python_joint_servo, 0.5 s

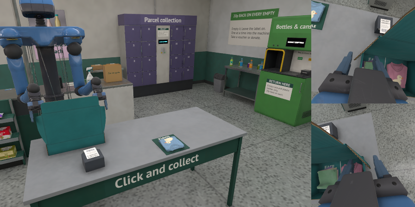R joints -19 -5 126 -11 -88 16, 491 -115 266, 58 1 -82, 1 -100 0, 60. L joints 18 -5 126 11 -88 -17, 492 308 266, 57 -1 -82, -2 -100 0, 63. Torso joints 837. Base. Camera 1968 9 830, -84 43 -34, 46 89 -1
right.servo_j([-0.337, -0.079, 2.193, -0.186, -1.527, 0.281])
right.gripper.move(0.060)
left.servo_j([0.322, -0.080, 2.193, 0.195, -1.529, -0.289])
left.gripper.move(0.063)
torso.move(0.837)
base.move(0.000, 0.000, 0.000)

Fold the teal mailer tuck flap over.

right.servo_j([-0.125, -0.080, 2.326, 0.117, -1.645, -0.154])
right.gripper.move(0.092)
left.servo_j([0.519, 0.023, 2.210, 0.461, -1.776, -0.650])
left.gripper.move(0.092)
